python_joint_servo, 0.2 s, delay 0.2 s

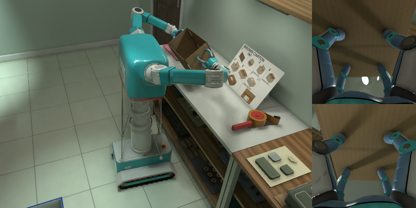R joints 99 70 -103 110 33 48 -25, 418 -76 251, -14 99 -1, -98 -14 13, 85, tips 0 -49 124, 51 0 123, 0 49 123, -50 0 123. L joints 43 98 -48 126 18 42 -13, 375 210 249, 15 -99 -2, 98 15 -14, 86, tips 0 49 123, 49 0 123, 0 -50 123, -50 0 123. Torso joints 352. Base. Camera -344 -1536 1112, 23 76 -61, 96 -27 2
right.servo_j([1.724, 1.216, -1.806, 1.915, 0.571, 0.834, -0.443])
right.gripper.move(0.085)
right.move_thumb(0.000, -0.049, 0.124)
right.move_index(0.051, 0.000, 0.123)
right.move_middle(0.000, 0.049, 0.123)
right.move_ring(-0.050, 0.000, 0.123)
left.servo_j([0.754, 1.718, -0.846, 2.194, 0.308, 0.728, -0.228])
left.gripper.move(0.086)
left.move_thumb(0.000, 0.049, 0.123)
left.move_index(0.049, 0.000, 0.123)
left.move_middle(0.000, -0.050, 0.123)
left.move_ring(-0.050, 0.000, 0.123)
torso.move(0.352)
base.move(0.000, 0.000, 0.000)

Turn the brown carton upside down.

right.servo_j([1.755, 1.164, -1.864, 1.826, 0.612, 0.899, -0.147])
right.move_index(0.046, 0.000, 0.124)
left.servo_j([0.855, 1.636, -0.928, 2.112, 0.261, 0.734, 0.130])
left.move_thumb(0.000, 0.050, 0.123)
left.move_index(0.046, 0.000, 0.124)
left.move_middle(0.000, -0.049, 0.123)
base.move(0.000, 0.000, 0.001)
